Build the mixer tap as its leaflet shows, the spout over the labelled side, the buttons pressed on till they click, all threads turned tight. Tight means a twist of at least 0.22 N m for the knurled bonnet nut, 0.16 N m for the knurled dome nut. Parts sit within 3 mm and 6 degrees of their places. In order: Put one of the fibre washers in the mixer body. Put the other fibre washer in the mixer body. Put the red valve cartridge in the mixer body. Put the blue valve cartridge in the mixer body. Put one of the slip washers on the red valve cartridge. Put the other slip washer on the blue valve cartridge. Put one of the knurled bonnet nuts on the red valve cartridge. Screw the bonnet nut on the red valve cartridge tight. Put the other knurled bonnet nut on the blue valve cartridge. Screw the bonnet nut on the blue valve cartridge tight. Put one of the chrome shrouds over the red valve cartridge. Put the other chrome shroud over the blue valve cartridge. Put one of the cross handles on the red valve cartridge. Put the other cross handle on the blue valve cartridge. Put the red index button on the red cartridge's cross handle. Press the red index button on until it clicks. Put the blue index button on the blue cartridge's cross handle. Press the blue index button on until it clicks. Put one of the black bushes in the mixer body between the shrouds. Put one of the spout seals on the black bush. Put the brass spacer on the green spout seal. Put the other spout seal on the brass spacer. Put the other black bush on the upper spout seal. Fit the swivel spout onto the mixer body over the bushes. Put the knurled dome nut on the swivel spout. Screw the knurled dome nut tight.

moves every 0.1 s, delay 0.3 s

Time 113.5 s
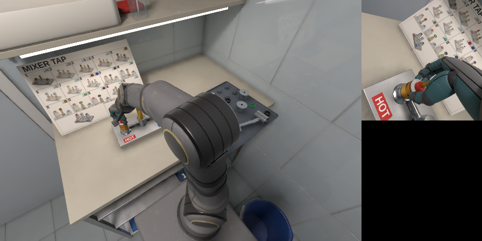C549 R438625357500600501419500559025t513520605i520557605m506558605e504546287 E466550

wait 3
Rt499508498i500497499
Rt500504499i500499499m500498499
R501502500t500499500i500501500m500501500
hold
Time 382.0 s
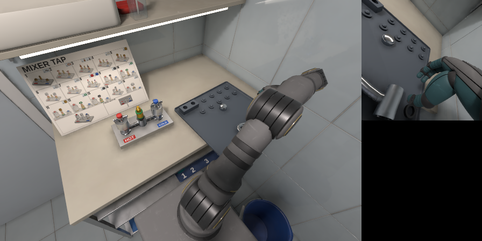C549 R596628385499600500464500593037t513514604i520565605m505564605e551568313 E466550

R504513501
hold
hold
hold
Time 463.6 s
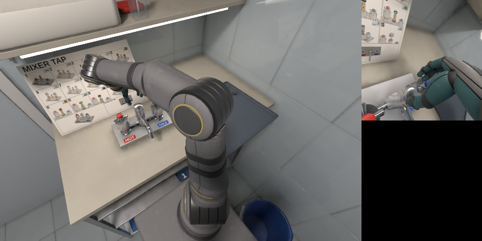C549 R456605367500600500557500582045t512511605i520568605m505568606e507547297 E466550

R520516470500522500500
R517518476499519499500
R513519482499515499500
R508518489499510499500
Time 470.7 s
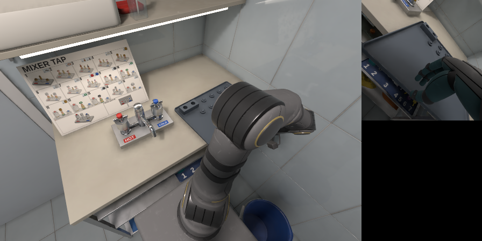C549 R565635345500600499441501581020t512523605i520555605m505556605e524547296 E466550

R500512500
R499515500
R499515500
R499513501
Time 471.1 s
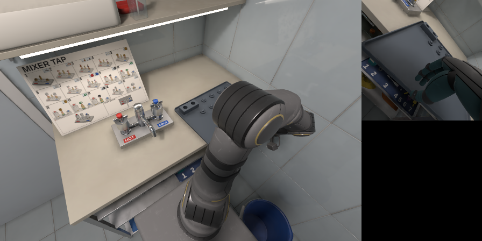C549 R565637345499600500441499581020t512523605i520555605m505556605e524548297 E466550

R500510501
hold
hold
hold
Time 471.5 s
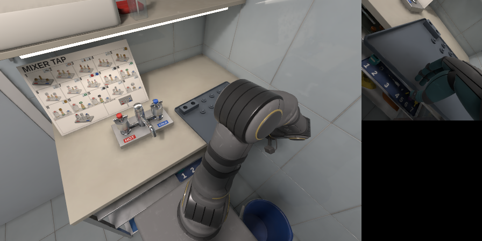C549 R565642345499600500441499581020t512523605i520555605m505556605e526549300 E466550

hold
Rt500506500i500496500m500495500
hold
Rt500506500i500496500m500495500
Rt500506500i500496500m500494500
Rt500505500i500496500m500495500
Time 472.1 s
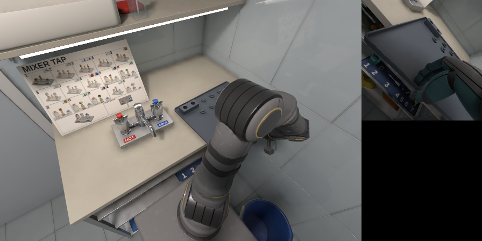C549 R565643345499600500441499581016t512525605i520554605m505554606e526549301 E466550

Rt500505500i500495500m500494500
Rt500506500i500495500m500494500
Rt500501499i500495500m500499499
Ri500495500m500500499
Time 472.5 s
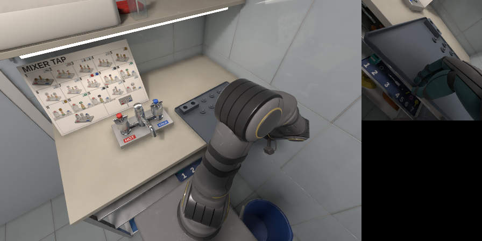C549 R565643345499600500441499581004t512532605i520549605m505547606e526549300 E466550

Rt501508497i499498499m500496498
Rt502516495i498495498m499492497
Rt502523491i498492496m499489495
R499500503t502524490i498491495m499489494
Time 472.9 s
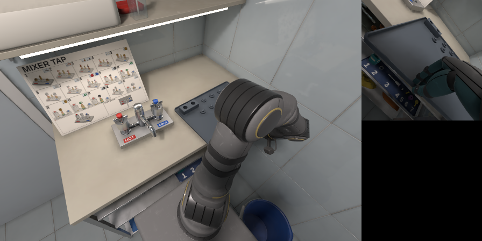C549 R565643345499600500441499581002t512532605i521545606m505546606e526549300 E466550

R497500507m499488494
R496500512t503522491
R494500516
R493500520
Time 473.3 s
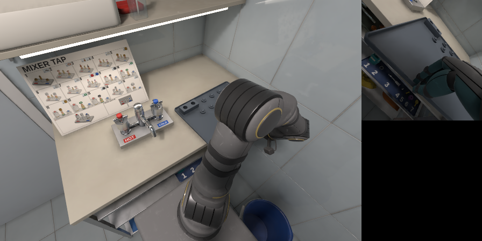C549 R565643345499600500441499581000t512534605i520545605m505545606e526549301 E466550

R492500525
R491500530
R490500533
R488500535
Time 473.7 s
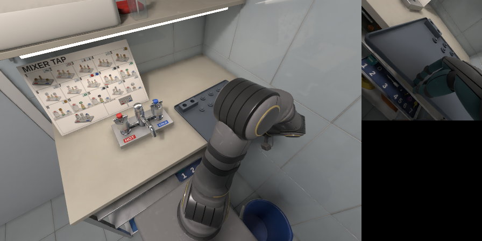C549 R564643350499600500441499581000t511533605i520545604m501544605e525550303 E466550

R488500536
R488500536
R489500535t503523490m503489494
R489500533
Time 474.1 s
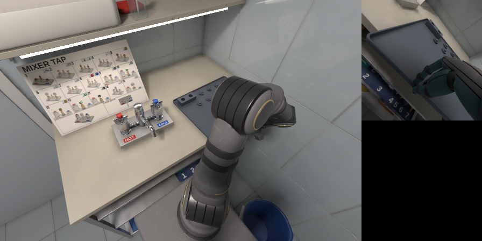C549 R560643360499600500441500581000t511533605i520545604m501544605e525551307 E466550

R490500530
R491500526
R493500522
R494500517
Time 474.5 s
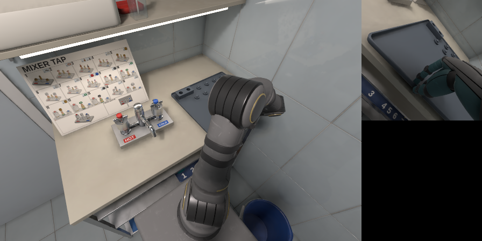C549 R557643372499600500441500581000t511533605i520545604m501544605e524554312 E466550

R496500514
R496500511
hold
hold
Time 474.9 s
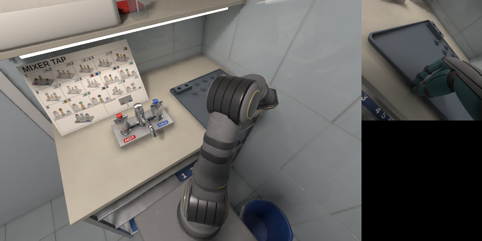C549 R555643379499600500441500581000t511533605i520545604m501544605e524555314 E466550

Ri498491496m503488493
hold
hold
Rt500512496i499495498m500494497
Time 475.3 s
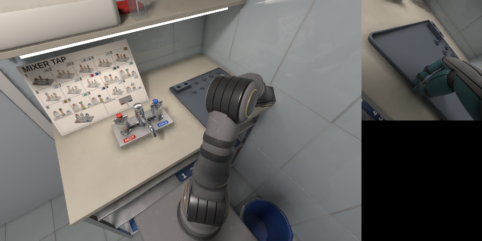C549 R554643381499600500441499581000t511533605i520545604m501544605e524556315 E466550

Rt499500500i499500500m497499500
Rt499499500i500501500m497501500
Rt499498500i500502500m497501500
Ri500502500m498502500
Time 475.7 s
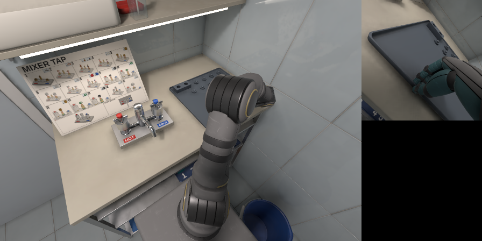C549 R554643381499600500441499581000t512533605i520545605m506544606e524556315 E466550

Rt500498500i500503500m499503500
Rt500491499i500509500m500510500
Rt501487499i500514500m500516499
Rt501483499i500518500m502520498
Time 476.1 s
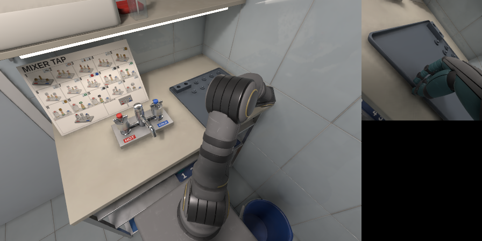C549 R554643381499600500441499581004t511531605i520548605m502546606e524556315 E466550

Rt501482500i500520501m503521499
Rt500483500i500518501m503517501
Ri500510500m502510501
Ri500503500
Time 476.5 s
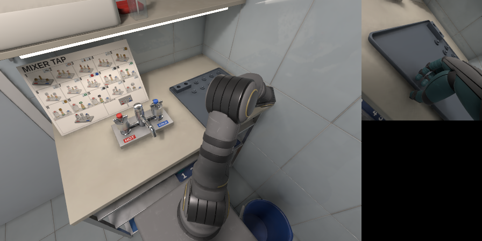C549 R554643381499600500441499581033t512517605i520563605m503563604e524556315 E466550

hold
hold
hold
R498498499
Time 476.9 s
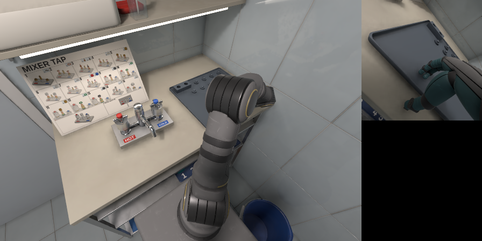C549 R554643381499600500441499581060t512503605i520576606m505576605e524556315 E466550

R494494497500501500500
R488488493500502500500t501500500
R482481489
R475473485500503500500
R467465481500503500500
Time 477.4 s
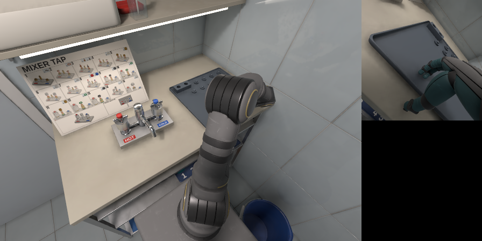C549 R553641380499600500442499581061t512503605i520576606m505576605e523554313 E466550

R461459477500504500500
R458455475499504500500
R456454474499504500500
R456453474499504500500
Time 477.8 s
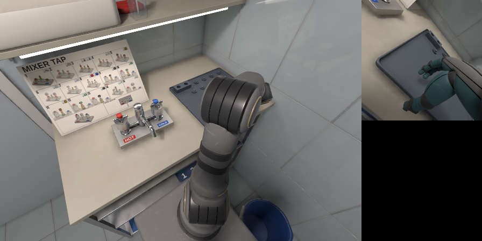C549 R543631374500600501445499583061t513503605i520576606m505576605e518548299 E466550

R456453474500504500500
R456453474500504500500
R455453474500504500500
R455453473499504501500
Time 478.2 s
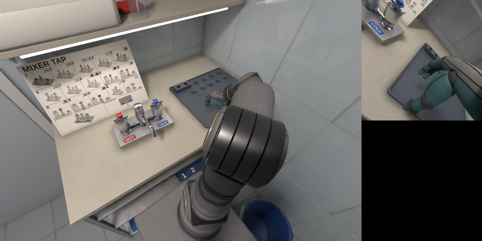C549 R529616365500600500449500586061t513503605i520576606m505576605e518545275 E466550

R457455474499504501500e490512460
R460458476499504501500
R465464480500504500500
R470469483500503500500
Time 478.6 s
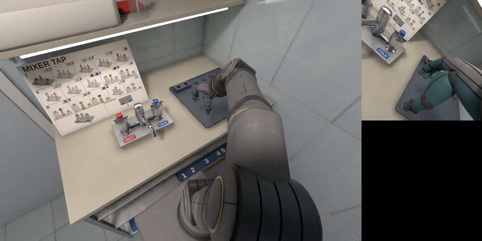C549 R514600357500600501452500588061t513503605i520576606m505576605e516548258 E466550

R477476487500503500500
R483482491499502501500
R489489495e502502495
hold
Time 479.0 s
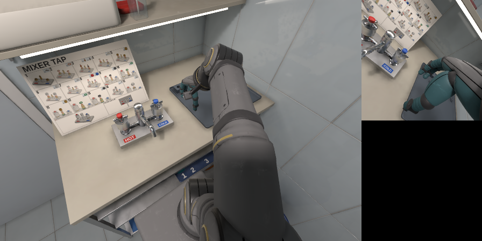C549 R503589350501600501456500590061t513503605i520576606m505576605e513552250 E466550

R498498500
R500499501500500500500
hold
hold
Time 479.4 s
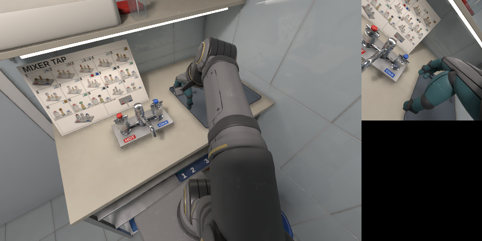C549 R501586349500600500457500590061t513503605i520576606m505576605e514552249 E466550

R497501502500498500500t500504500i500497500m500494500
R492502502500496500500t500510500i500491500m500489500
R483504504500492500500t500511500i500490500m500488500
R472507505500489500500t500509500i500491500m500495500
R459511507500485500500t500503500i500496500m500497500
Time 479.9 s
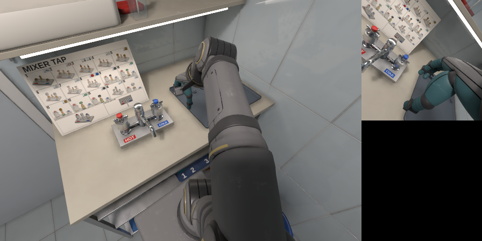C549 R500586349500600500456500590053t513506605i520573606m505571605e514552249 E466550

R448514508500481500500t500499500
R441517509500479500500t500504499i500496499m500496499
R436519510500479500500t500501500i500499500m500499500
R435521510500479500500t500504499i500498499m500498499
